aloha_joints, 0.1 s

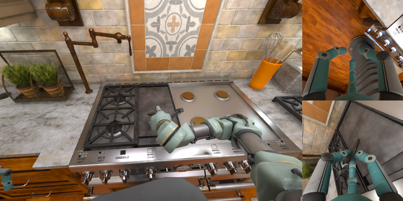R joints 55 36 -78 139 55 -137 -45, 498 -147 124, 85 -7 -53, -53 4 -85, 1, tips 0 -14 145, 4 3 147, -6 3 146. L joints 112 86 -111 137 -124 109 -15, 297 388 138, 1 0 -100, 86 -50 0, 36, tips 0 26 147, 22 -13 146, -22 -13 146. Torso joints 457. Base. Head -14 41. Camera 107 -17 586, 73 -19 -66, -25 -97 0
[1.962, 1.509, -1.944, 2.391, -2.161, 1.899, -0.258, 0.25, 0.000, 0.026, 0.147, 0.022, -0.013, 0.146, -0.022, -0.013, 0.146, 0.960, 0.623, -1.357, 2.427, 0.966, -2.393, -0.781, 0.01, 0.000, -0.014, 0.145, 0.004, 0.003, 0.147, -0.006, 0.003, 0.146, 0.457, 0.000, 0.000, 0.000, -0.249, 0.721]

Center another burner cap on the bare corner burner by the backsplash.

[1.962, 1.508, -1.944, 2.392, -2.161, 1.899, -0.257, 0.25, 0.000, 0.026, 0.147, 0.022, -0.013, 0.147, -0.022, -0.013, 0.146, 0.970, 0.676, -1.363, 2.427, 0.935, -2.328, -0.807, 0.13, 0.000, 0.004, 0.135, -0.022, -0.012, 0.125, 0.020, -0.011, 0.125, 0.457, 0.000, 0.000, 0.000, -0.250, 0.721]
